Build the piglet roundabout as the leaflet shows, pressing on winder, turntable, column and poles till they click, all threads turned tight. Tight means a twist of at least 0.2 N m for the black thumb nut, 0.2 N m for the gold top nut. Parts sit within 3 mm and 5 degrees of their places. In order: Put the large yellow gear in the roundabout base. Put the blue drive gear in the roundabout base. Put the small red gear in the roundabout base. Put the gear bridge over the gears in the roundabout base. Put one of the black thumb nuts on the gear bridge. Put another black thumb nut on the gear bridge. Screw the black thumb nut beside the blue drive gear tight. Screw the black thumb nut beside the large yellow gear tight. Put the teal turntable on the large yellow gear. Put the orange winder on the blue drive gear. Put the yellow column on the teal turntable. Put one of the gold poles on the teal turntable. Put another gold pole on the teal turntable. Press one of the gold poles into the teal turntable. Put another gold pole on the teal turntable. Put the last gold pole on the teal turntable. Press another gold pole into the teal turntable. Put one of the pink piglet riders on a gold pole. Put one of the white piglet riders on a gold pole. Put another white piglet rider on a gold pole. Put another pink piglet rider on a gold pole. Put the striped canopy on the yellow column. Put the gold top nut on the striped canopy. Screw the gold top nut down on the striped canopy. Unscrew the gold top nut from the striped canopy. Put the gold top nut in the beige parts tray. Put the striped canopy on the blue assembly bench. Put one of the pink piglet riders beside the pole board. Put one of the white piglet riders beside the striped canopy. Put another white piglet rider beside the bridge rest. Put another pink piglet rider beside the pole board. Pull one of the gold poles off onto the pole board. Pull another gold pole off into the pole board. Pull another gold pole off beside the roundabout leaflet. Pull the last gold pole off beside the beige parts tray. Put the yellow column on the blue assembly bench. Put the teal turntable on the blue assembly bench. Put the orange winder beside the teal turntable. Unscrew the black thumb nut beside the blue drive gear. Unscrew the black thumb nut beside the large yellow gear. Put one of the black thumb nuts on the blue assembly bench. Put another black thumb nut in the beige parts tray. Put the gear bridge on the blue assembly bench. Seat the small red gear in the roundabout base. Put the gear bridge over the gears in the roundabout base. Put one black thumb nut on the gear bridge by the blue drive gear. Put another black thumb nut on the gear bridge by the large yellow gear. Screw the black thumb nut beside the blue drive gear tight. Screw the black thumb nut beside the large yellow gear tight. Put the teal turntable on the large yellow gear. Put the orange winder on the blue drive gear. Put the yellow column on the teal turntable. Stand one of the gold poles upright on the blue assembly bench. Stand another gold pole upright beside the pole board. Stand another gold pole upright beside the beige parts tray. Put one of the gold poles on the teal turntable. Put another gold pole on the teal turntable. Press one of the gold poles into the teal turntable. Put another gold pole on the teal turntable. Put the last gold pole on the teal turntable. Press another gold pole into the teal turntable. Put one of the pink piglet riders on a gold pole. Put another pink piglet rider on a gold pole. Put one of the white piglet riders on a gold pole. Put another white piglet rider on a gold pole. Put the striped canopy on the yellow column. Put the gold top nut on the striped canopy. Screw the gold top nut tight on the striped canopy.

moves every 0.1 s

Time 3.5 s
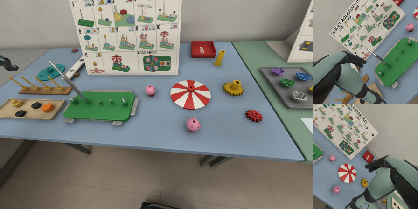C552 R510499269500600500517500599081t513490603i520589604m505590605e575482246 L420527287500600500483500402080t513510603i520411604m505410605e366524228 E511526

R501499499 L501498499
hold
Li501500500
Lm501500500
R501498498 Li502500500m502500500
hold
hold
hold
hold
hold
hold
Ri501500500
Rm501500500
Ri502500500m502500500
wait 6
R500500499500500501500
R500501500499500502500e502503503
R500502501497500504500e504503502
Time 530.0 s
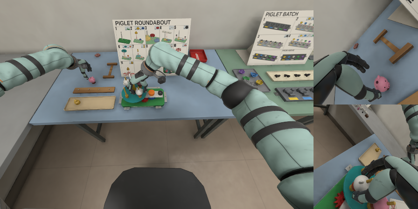C557 R478603334500600500401500490038t513514604i520564605m505565605e562567300 L401611374498600502511502401050t512493605i520429605m506429606e385550280 E501546

Rt500504500i500496500m500495500
Rt500504500i500496500m500494500
Rt500504500i500496500m500494500
Rt500499500i500496500m500499499
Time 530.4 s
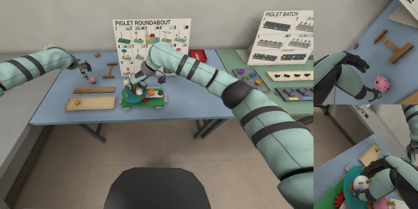C557 R478603334500600500401500490030t513517605i520559605m505560606e562567300 L401611374498600502511502401050t512493605i520429605m506429606e385550280 E501546

Rt500501500i500501500m500498499
R501499499t500506499i500499500m500497499
Rt501509499m500496499
R501495499i500497500m500496499
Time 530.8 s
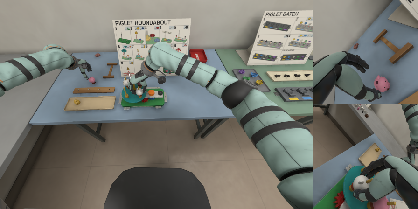C557 R478603335500600500401500490029t513517605i520559605m505559605e562567300 L401611374498600502511502401050t512493605i520429605m506429606e385550280 E501546

R501490499m500495499
R501485498i499496499
R501480498t500508499
R501477499t500508498m500494498
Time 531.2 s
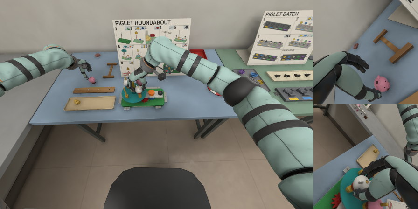C557 R478597334500600500401500490029t513518605i520558605m505559606e562564300 L401611374498600502511502401050t512493605i520429605m506429606e385550280 E501546

R501477499i500497499
R501477499
R501477499m500495499
R501482499
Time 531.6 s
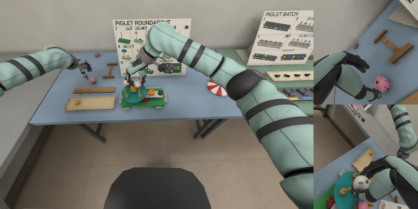C557 R478588335500600500401500490028t513518604i520558605m506559605e562558302 L401611374498600502511502401050t512493605i520429605m506429606e385550280 E501546

hold
hold
hold
hold
R508490498500502500500
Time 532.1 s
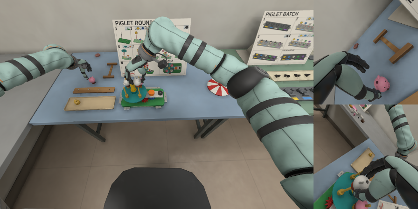C557 R478586335500600500401500490028t513518604i520558605m506559606e562557302 L401611374498600502511502401050t512493605i520429605m506429606e385550280 E501546

R517485498500504500500
R533496498501507500500
R547509498501510500500
R553514498500511500500
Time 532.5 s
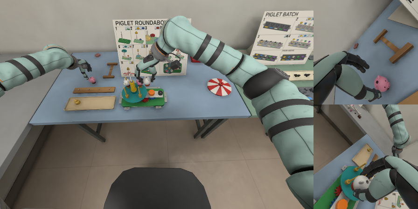C557 R492585334500600501400500501028t513518604i520558605m506559606e577557300 L401611374498600502511502401050t512493605i520429605m506429606e385550280 E501546

R554516499500511500500 L501498499
R553516499500511499500
R553516498500512499500
R553516498500512499500
